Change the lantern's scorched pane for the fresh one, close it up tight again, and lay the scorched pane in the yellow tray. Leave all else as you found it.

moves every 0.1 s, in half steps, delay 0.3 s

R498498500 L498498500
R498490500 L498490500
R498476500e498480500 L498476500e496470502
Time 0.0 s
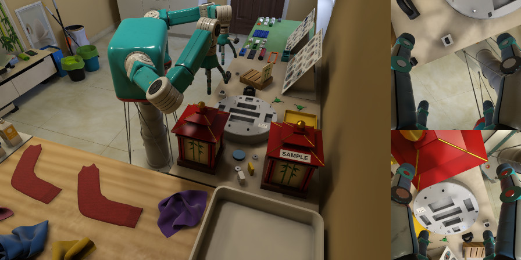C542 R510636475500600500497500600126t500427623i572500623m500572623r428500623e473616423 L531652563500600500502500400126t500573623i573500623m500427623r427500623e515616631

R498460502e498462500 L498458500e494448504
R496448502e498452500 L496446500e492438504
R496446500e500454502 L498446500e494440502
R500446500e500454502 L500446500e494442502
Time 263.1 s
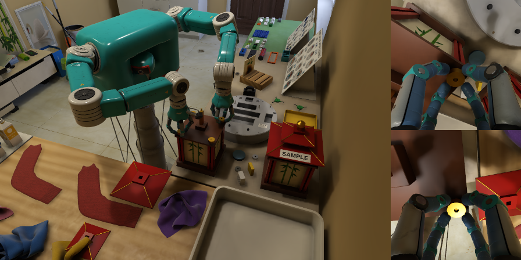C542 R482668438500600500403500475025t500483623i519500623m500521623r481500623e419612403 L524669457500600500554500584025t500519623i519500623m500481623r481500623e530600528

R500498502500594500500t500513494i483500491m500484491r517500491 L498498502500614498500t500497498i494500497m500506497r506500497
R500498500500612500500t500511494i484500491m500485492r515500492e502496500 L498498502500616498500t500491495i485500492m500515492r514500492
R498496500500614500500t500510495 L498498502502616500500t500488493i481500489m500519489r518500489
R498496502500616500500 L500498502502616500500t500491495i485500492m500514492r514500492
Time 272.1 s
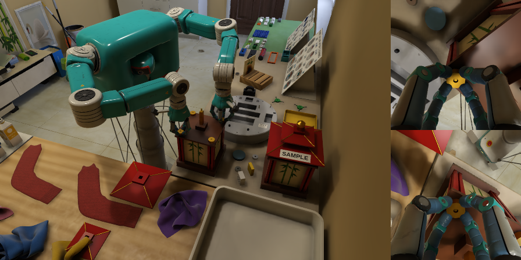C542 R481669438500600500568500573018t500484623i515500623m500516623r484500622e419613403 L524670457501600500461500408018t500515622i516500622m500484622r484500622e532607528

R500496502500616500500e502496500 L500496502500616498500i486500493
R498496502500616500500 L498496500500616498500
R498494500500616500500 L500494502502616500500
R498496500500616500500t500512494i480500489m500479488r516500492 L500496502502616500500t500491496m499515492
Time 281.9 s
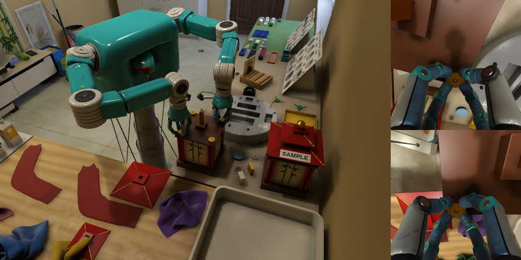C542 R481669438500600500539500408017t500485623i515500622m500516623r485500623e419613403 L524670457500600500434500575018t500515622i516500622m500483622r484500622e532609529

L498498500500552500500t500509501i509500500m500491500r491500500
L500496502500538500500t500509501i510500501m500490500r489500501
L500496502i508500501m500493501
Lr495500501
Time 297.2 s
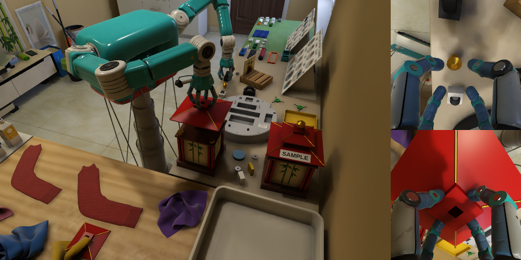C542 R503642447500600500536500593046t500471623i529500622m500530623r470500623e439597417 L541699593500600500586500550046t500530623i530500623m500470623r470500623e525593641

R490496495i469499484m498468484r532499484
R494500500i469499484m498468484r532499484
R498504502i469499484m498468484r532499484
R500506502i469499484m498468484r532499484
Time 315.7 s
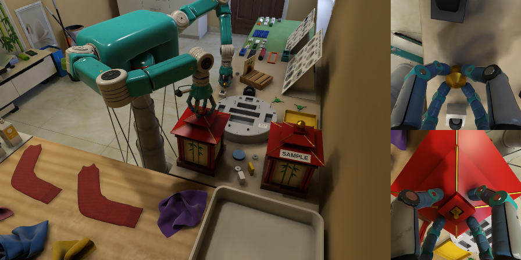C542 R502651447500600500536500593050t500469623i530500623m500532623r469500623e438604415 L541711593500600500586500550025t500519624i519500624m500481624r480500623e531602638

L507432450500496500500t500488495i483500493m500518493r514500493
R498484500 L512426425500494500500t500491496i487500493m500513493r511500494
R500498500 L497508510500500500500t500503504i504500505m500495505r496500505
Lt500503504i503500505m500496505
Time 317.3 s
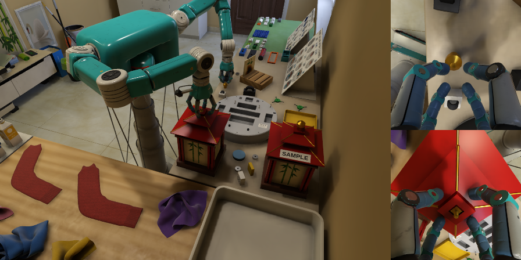C542 R503651447500600500534500594050t500469623i531500623m500532623r468500623e438604415 L542703591501600500586499552036t500526624i524500623m500476623r476500623e528597640

L500530500
L500528500
L498520500
L500510500
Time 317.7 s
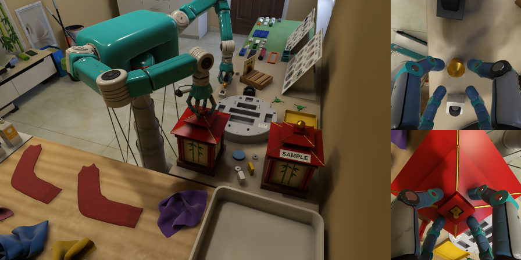C542 R503651447500600500534500594050t500469623i531500623m500532623r468500623e438604415 L541706592500600500586500552045t500529623i529500623m500471623r470500623e529598640

hold
L500498502
L498498502
hold
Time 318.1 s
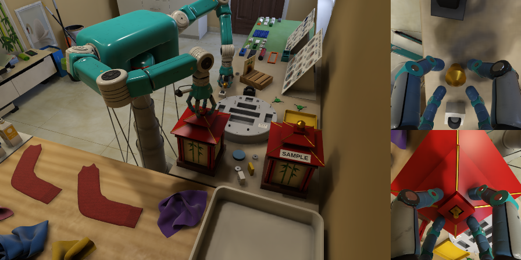C542 R503651447500600500534500594050t500469623i531500623m500532623r468500623e438604415 L541711592500600500586500552046t500529623i529500623m500470623r470500623e531602638

hold
Lt500496500i496500500m500504500r503500500
Lt500494500i494500500m500505500r505500500
Lt500494500m500505500r505500500
Lt500494500i494500500m500505500r505500500
Lt500494500i494500500m500505500r505500500
Lt500494500i494500500m500505500r505500500
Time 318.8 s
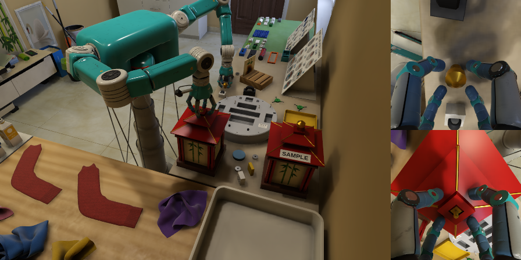C542 R503651447500600500534500594050t500469623i531500623m500532623r468500623e438604415 L541711592500600500586500552040t500526624i527500623m500473623r472500623e531602638

Lt500494500i494500500m500506500r505500500
Lt500494500i494500500m500506500r505500500
Lt500499499i499500499m500501499r505500499
Lt500498499i497500499m500503499r501500500
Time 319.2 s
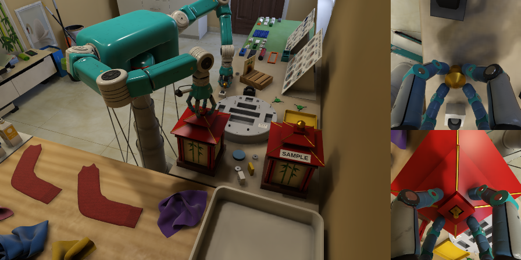C542 R503651447500600500534500594050t500469623i531500623m500532623r468500623e438604415 L541711592500600500586500552028t500519624i521500624m500478623r478500623e531602638

Lt500490495i487500494m500512494r510500495
Lt500484492i478500489m500521489r518500490
Lt500482491i475500486m500525487r522500488
R498494502t500503500i497500500m500497500r504500500 L500494500t500485493i479500489m500521490r518500491
R498482502i494500499m500494499r506500499 L500482500i480500489m500520490
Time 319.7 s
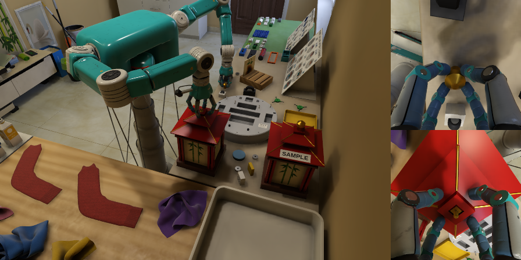C542 R503651447500600500534500594050t500469623i531500623m500532623r468500623e438604415 L541711592500600500586500552024t500517624i519500624m500480624r481500623e531602638

R498464500t500501500i498500500m500498500r503500500 L500466498
R492440496t500504499i493500498m500493498r507500498 L503446474500498500500
R483422487t500511496i484500494m500484494r516500494 L509430442500496500500t500485492i479500488m500521489r519500490
R456438460t500502499i497500499m500497499r503500499 L512426417500496500500t500483490i476500486m500524487r521500488
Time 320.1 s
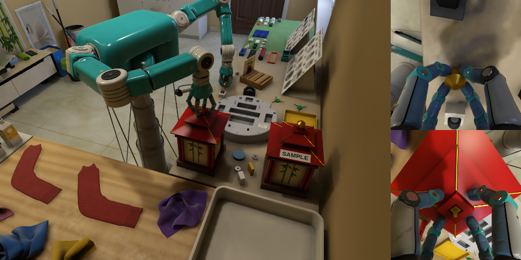C542 R503650447500600500534500594046t500471623i529500623m500530623r471500623e438603416 L541710592500600500586500552022t500516624i518500624m500481623r482500623e531602638

R424470432t500497502i505500502m500504502r495500502 L513426403500494500500t500481489i474500484m500526485r523500487
R406488417t500494503e399496441 L512428396500494500500i473500484m500527485r524500486
R402490417e393494448 L510428394500494500500t500481489m500527484e547514444
R404490419 L506432394500494500500e552512431
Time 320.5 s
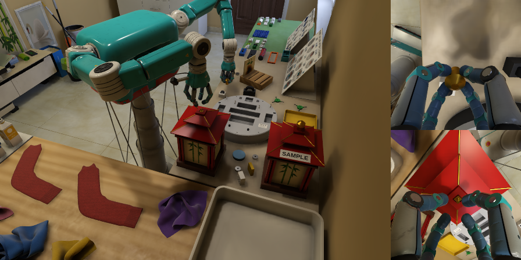C542 R498637443500600500534500594028t500478620i518500620m500519620r482500620e434597413 L543698581500600500584500554022t500516624i517500623m500481623r482500622e531599637

R404488419 L502432392500496500500
R410490421 L498434392500496500500
R416492429 L496436392500494500500
R439492449 L490440391500494500500
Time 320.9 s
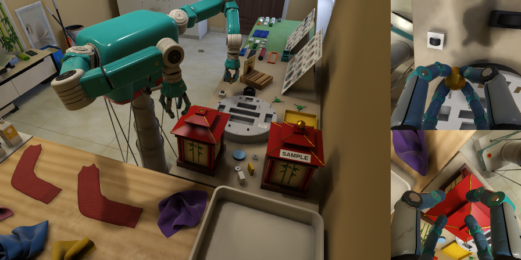C542 R477635425501600500534500594041t500472623i527500623m500527623r473500623e411596402 L545683558500600500582500557022t500516623i517500623m500481623r482500622e541602625

R462494468 L484442389500494500500
R481494485 L480444389500494500500e522490387
L474446388498494500500
L468448390498496498500
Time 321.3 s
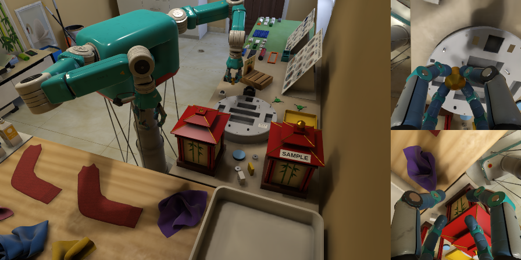C542 R460634410500600500534500594042t500472623i528500623m500527623r473500623e391596399 L544670534500600501580500561022t500516623i517500623m500481623r482500622e550604605

R500496502 L464450392498496498500
L458450392500494500500
L454450391500494500500
L450452395498494500500
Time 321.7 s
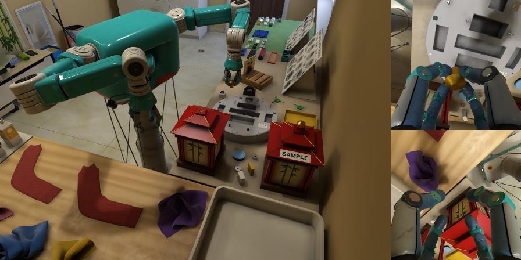C542 R458634408500600500534500594042t500472623i528500623m500527623r473500623e388596399 L539659510500600500577500564022t500516623i517500623m500481623r482500622e553602581

L445454399498494500500
L439454399498494500500
L437456401
L433456402500496498500
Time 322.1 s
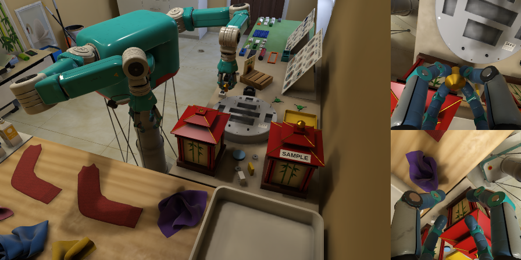C542 R458634408500600500534500594042t500472623i528500623m500527623r473500623e388596399 L529649486500600500574500567022t500516623i517500623m500481623r482500622e548598556

L431456404500494498500
L433460408498494500500
L440470417498494500500
L463494446
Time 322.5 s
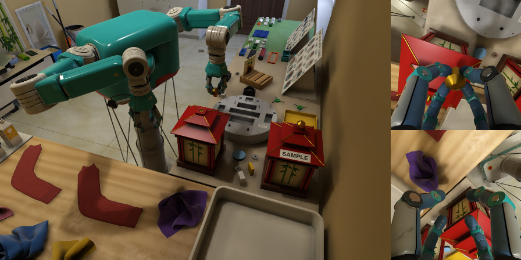C542 R458634408500600500534500594042t500472623i528500623m500527623r473500623e388596399 L516640464500600501572500570022t500516623i517500623m500481623r482500622e534594534

L485514477498498500500
L498516496498498500500
hold
hold
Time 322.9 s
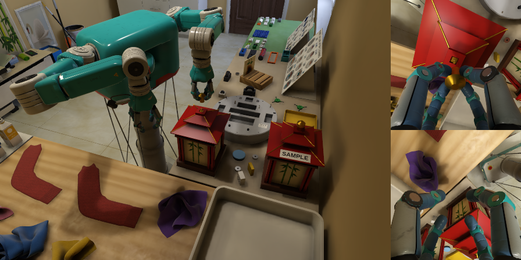C542 R458634408500600500534500594042t500472623i528500623m500527623r473500623e388596399 L503635447500600501569499572022t500516623i517500623m500481623r482500622e515591518

hold
hold
hold
hold
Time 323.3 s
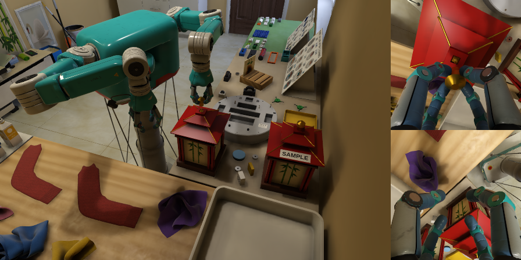C542 R458634408500600500534500594042t500472623i528500623m500527623r473500623e388596399 L503638446500600500568500573022t500516623i517500623m500481623r482500622e515592517

hold
hold
L500496502
L498500504
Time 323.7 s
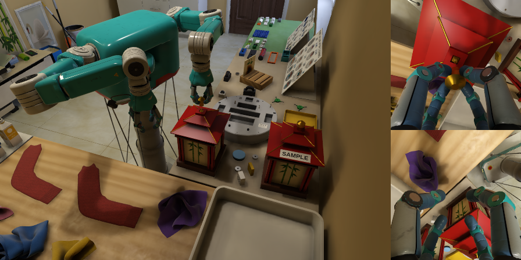C542 R458634408500600500534500594042t500472623i528500623m500527623r473500623e388596399 L503638446500600500568500573022t500516623i517500623m500481623r482500622e515592517

L498504504
L498506504
L498506506
L498504506
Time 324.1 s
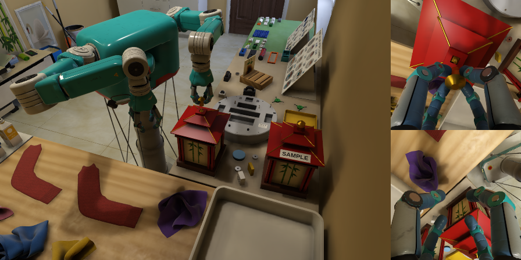C542 R458634408500600500534500594042t500472623i528500623m500527623r473500623e388596399 L503638447500600500568500573022t500516623i517500623m500481623r482500622e515593518

L498504504
L498506504
L498506504
L498504502
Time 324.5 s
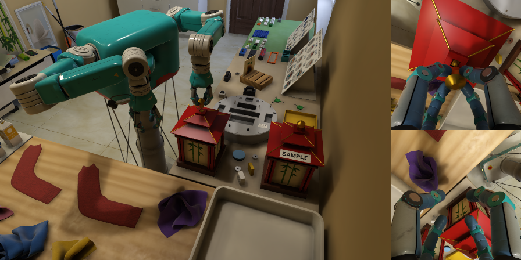C542 R458634408500600500534500594042t500472623i528500623m500527623r473500623e388596399 L503640447500600500568500573022t500516623i517500623m500481623r482500622e517593518

L498504502
L498506502
L498506502
L498506502
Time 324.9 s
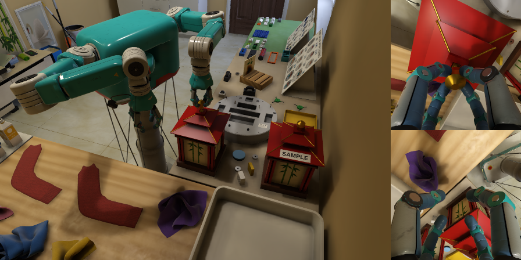C542 R458634408500600500534500594042t500472623i528500623m500527623r473500623e388596399 L503642448500600500568500573022t500516623i517500623m500481623r482500622e517595519

L498504502
hold
hold
L498496502
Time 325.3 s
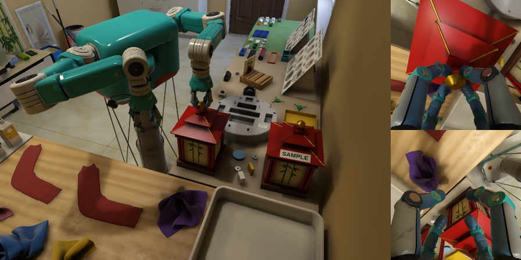C542 R458634408500600500534500594042t500472623i528500623m500527623r473500623e388596399 L503644448500600500568500573022t500516623i517500623m500481623r482500623e518596519

hold
hold
hold
hold
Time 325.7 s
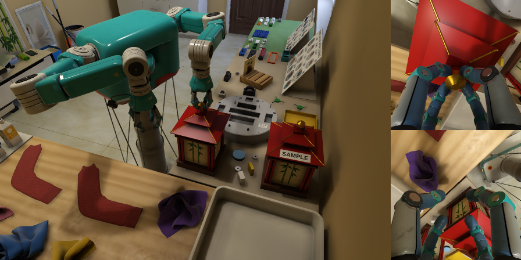C542 R458634408500600500534500594042t500472623i528500623m500527623r473500623e388596399 L503645448500600500568500573022t500516623i517500623m500481623r482500623e518596519

hold
hold
hold
L498498502500502500500i475499484m499526485r524499486
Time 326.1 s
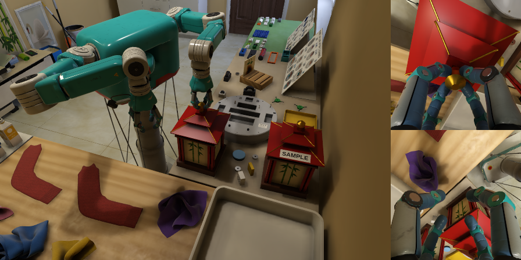C542 R458634408500600500534500594042t500472623i528500623m500527623r473500623e388596399 L503645448500600500568500573022t500516623i517500623m500481623r482500623e518596519

L498500500500506500500i475499485m499526486r524499487
L498500500500508500500t500482490i476499486m499525486r523499487
L498500500500516500500
L498500500500554500500i476499486r523499487
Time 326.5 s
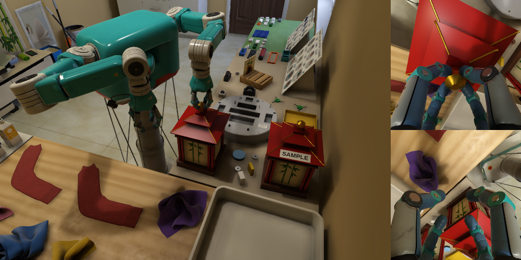C542 R458634408500600500534500594042t500472623i528500623m500527623r473500623e388596399 L503645448500600500569500573022t500516623i517500623m500481623r482500623e518596519

L498500500498592500500i476499486m499524487r522499488
L496500500498612500500
L496500500500616500500i477499486m499524487r522499488
L496498500500616498500i477499487m499524487r522499488
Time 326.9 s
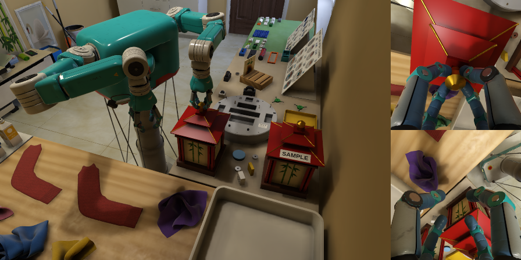C542 R458634408500600500534500594042t500472623i528500623m500527623r473500623e388596399 L503645448500600500582500558022t500516623i517500623m500481623r482500623e518596518

L496498500500616498500
L496500502500616500500
L496498502500616500500
L496498502500616500500
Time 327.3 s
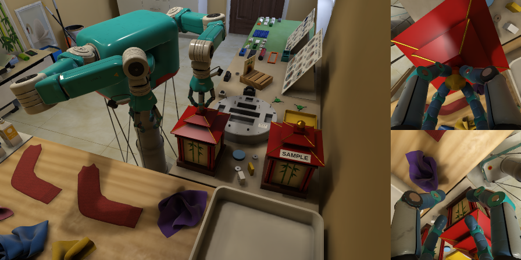C542 R458634408500600500534500594042t500472623i528500623m500527623r473500623e388596399 L503645448500600500598500478022t500516623i517500623m500481623r482500623e518597518

L496500502500616500500
L496498504500616500500
L496498504500616500500t500483490i477499487m499524487r522499488
L496498504502616498500i477499487m499524487r522499488
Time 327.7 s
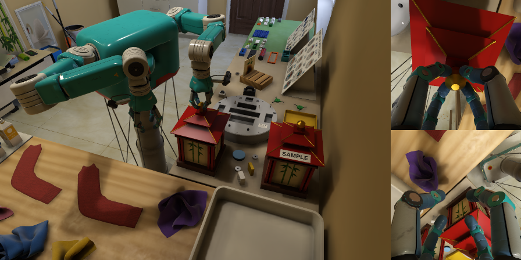C542 R458634408500600500534500594042t500472623i528500623m500527623r473500623e388596399 L503645447500600500547500412022t500516623i517500623m500481623r482500623e518598518

L496498504500616498500i477499487m499524487r522499488
L498498504500614500500i477499486m499524487r522499488
L498498504502616500500i477499486m499524487r522499488
L498498504502616500500i477499486m499524487r522499488
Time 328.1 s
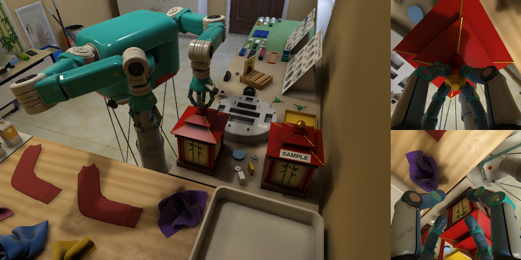C542 R458634408500600500534500594042t500472623i528500623m500527623r473500623e388596399 L503645447500600500464500407022t500516623i517500623m500481623r482500623e518598518

L500498504500616500500i477499487m499524487r522499488
L500498504500614500500i477499487m499524487r522499488
L500498504500614500500i477499487m499524487r522499488
L500498504500614500500i477499487m499524487r522499488
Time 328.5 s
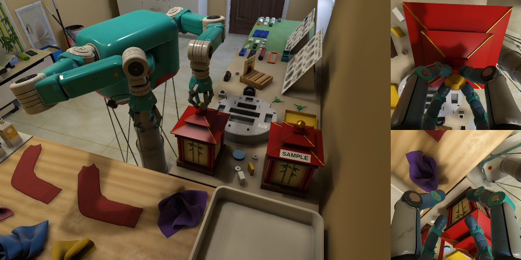C542 R458634408500600500534500594042t500472623i528500623m500527623r473500623e388596399 L503645447500600500406500466022t500516623i517500623m500481623r482500623e518599518

L500498502500614498500i477499487m499524487r522499488
L500498502500614498500i477499487m499524487r522499488
L500498502500616500500i477499487m499524487r522499488
L500498502502614500500t500483491i477499487m499524487r522499488
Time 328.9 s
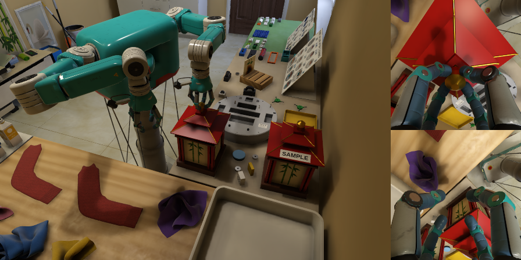C542 R458634408500600500534500594042t500472623i528500623m500527623r473500623e388596399 L503645448499600500413500549022t500516623i517500623m500481623r482500623e518599518

L500498500500606498500i477499487m499524487r522499488
L500498500500568498500i477499487m499524487r522499488
Li477499487m499524487r522499488
L498498500500504500500i477499487m499524487r522499488
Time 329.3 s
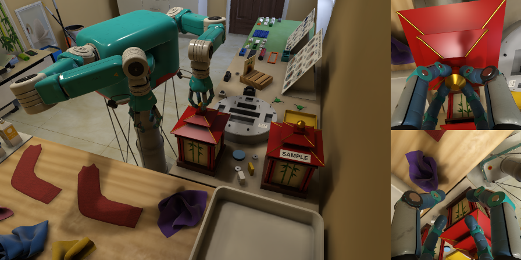C542 R458634408500600500534500594042t500472623i528500623m500527623r473500623e388596399 L503645448499600500479500598022t500516623i517500623m500481623r482500623e518600518

Li477499487m499524487r522499488
Lt500487493i482499491m499518491r517499491
L498498500500496500500t500495498i494500498m500507498r506500498
L500498500500484500500t500501500i501500500m500499500r499500500
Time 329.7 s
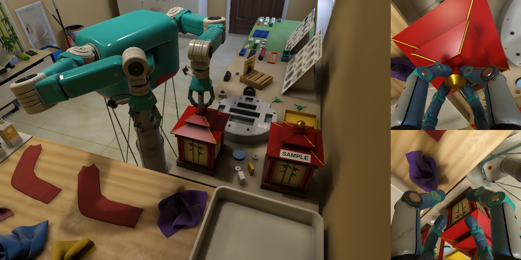C542 R458634408500600500534500594042t500472623i528500623m500527623r473500623e388596399 L503645448500600500510500600022t500516623i517500623m500481623r482500623e518600518

L500498500500446500500t500502500i502500500m500498500r498500500
L500498500500406500500t500503500i503500500m500497500r497500500
L498496500500386500500t500504500i503500500m500496500r496500500
L498494502498382500500t500507499i506500499m500495499r495500500e502504498
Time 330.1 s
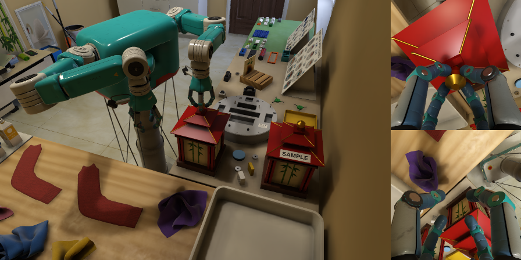C542 R458634408500600500534500594042t500472623i528500623m500527623r473500623e388596399 L503645448500600500505500600024t500517624i518500624m500480624r481500623e518600518

L498494502498382500500t500505499i505500499m500498499r497500500
L498496502500382500500i503500499
L498496500500384500500i501500500
L498496500500384500500
